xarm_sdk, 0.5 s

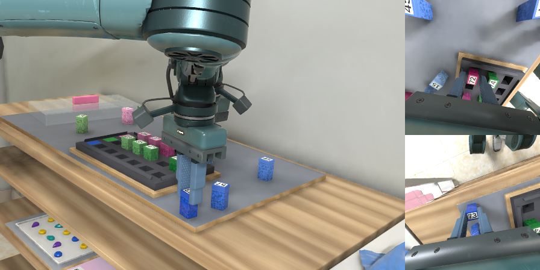R 413 -195 52, 0 0 -100, -14 99 0, 24. L 501 -44 58, -4 14 -99, -97 -25 0, 33. Base. Camera 83 -792 358, 48 83 -29, 87 -49 6
right.set_servo_cartesian([413.3, -194.6, 52.1, 179.8, 0.0, -171.9])
right.set_gripper_position(183)
left.set_servo_cartesian([500.6, -43.7, 58.2, -179.9, 8.4, -75.3])
left.set_gripper_position(253)
base.move(0.0, 0.0, 0.0)

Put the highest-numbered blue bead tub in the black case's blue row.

right.set_servo_cartesian([413.2, -191.0, 95.1, 179.8, -0.1, -176.9])
right.set_gripper_position(106)
left.set_servo_cartesian([500.8, -33.2, 87.5, -179.9, 8.1, -75.3])
